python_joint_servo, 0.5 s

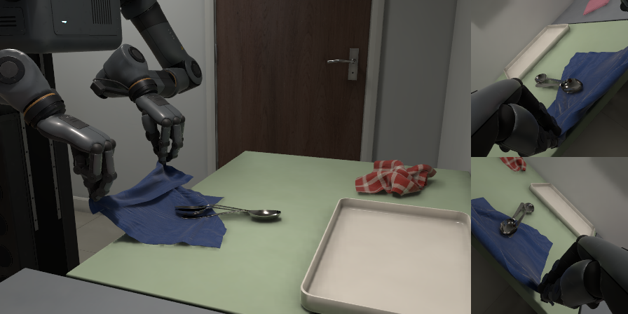R joints -45 50 -14 143 6 -45 31, 330 -266 86, 6 -1 -100, 98 20 6, 0, tips 15 43 124, 24 49 124, 6 51 125, -14 43 57. L joints 20 32 -84 127 -16 -88 78, 325 -38 87, 5 0 -100, -97 23 -5, 0, tips 13 -40 124, 24 -49 124, 6 -49 123, -14 -43 56. Torso joints 726. Base. Camera 805 -838 333, -35 90 -26, 93 37 0
right.servo_j([-0.786, 0.871, -0.243, 2.497, 0.097, -0.783, 0.536])
right.gripper.move(0.000)
right.move_thumb(0.015, 0.043, 0.124)
right.move_index(0.024, 0.049, 0.124)
right.move_middle(0.006, 0.051, 0.125)
right.move_ring(-0.014, 0.043, 0.057)
left.servo_j([0.350, 0.551, -1.459, 2.223, -0.287, -1.544, 1.355])
left.gripper.move(0.000)
left.move_thumb(0.013, -0.040, 0.124)
left.move_index(0.024, -0.049, 0.124)
left.move_middle(0.006, -0.049, 0.123)
left.move_ring(-0.014, -0.043, 0.056)
torso.move(0.726)
base.move(0.000, 0.000, 0.000)

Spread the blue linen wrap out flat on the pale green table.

right.servo_j([-0.778, 0.873, -0.245, 2.494, 0.102, -0.788, 0.537])
right.move_thumb(0.023, 0.083, 0.101)
right.move_index(0.022, 0.030, 0.115)
right.move_middle(0.006, 0.032, 0.113)
right.move_ring(-0.013, 0.043, 0.056)
left.servo_j([0.351, 0.551, -1.455, 2.221, -0.281, -1.542, 1.353])
left.move_thumb(0.023, -0.079, 0.102)
left.move_index(0.022, -0.028, 0.114)
left.move_middle(0.006, -0.033, 0.113)
left.move_ring(-0.013, -0.043, 0.057)
base.move(0.001, 0.000, 0.000)
